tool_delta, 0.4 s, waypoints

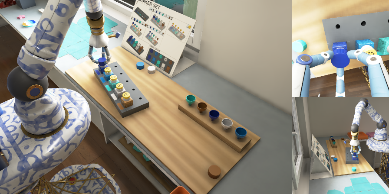R -227 686 983, -1 100 1, -13 1 -99, 33, tips 0 -24 145, 21 12 145, -22 13 145. Base. Camera 798, -2 69 72, 100 2 0

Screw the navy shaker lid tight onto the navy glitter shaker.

R500500506500500530485t500528484i466480476m534478477 B500500500
